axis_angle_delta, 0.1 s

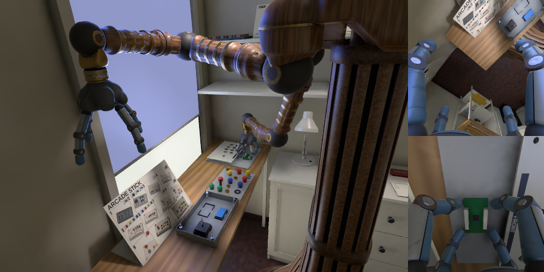R 473 -600 879, 0 0 -100, 69 -73 0, 84, tips 0 -52 179, 52 0 179, 0 52 179, -52 0 179. L 526 485 1450, 0 0 -100, 0 -100 0, 195, tips 0 110 179, 110 0 179, 0 -110 179, -110 0 179. Base. Camera -27 914 1722, 45 -80 -39, -88 -47 -7

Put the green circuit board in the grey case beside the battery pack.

right position: 0.0 0.0 0.0; gripper: 7.3; thumb: 0.0 0.6 0.0; index: -0.5 0.0 0.0; middle: 0.0 -0.5 0.0; ring: 0.6 0.0 0.0
left position: 0.0 0.0 0.0; rotation: -0.67 -0.74 0.01 0.1
base: 0.0 0.0 0.0
